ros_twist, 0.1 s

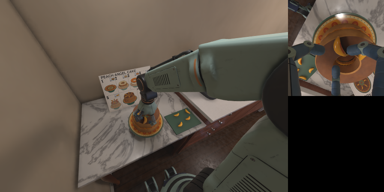R 326 50 180, 0 1 -100, 99 17 0, 47, tips 0 -31 133, 27 15 133, -28 16 133. Base. Camera 51 179 650, 67 -27 -69, -38 -93 0

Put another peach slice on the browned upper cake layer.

twist: {linear: {x: -0.101, y: -0.189, z: 0.041}, angular: {x: -0.03, y: 0.01, z: -0.58}}
gripper: {position: 0.048}
thumb: {thumb_x: 0.000, thumb_y: 0.000, thumb_z: 0.000}
index: {index_x: 0.000, index_y: 0.000, index_z: 0.000}
middle: {middle_x: 0.000, middle_y: 0.000, middle_z: 0.000}
cmd_vel: {linear: {x: 0.000, y: 0.000}, angular: {z: 0.00}}
